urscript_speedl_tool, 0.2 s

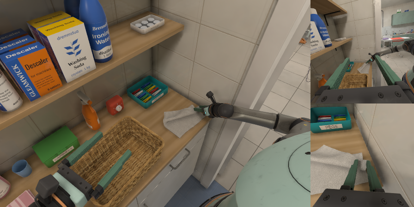R 236 805 718, -33 67 67, 90 0 44, 25. L -107 411 246, 54 7 84, 84 4 -55, 80. Camera 1725, 0 73 68, 100 1 0

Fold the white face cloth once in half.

speedl(in_tool([0.003, 0.000, -0.005, 0.00, 0.00, 0.00]), a=5) # right
rq_move(174) # right
speedl(in_tool([0.000, 0.000, 0.000, 0.00, 0.00, 0.00]), a=5) # left
rq_move(0) # left
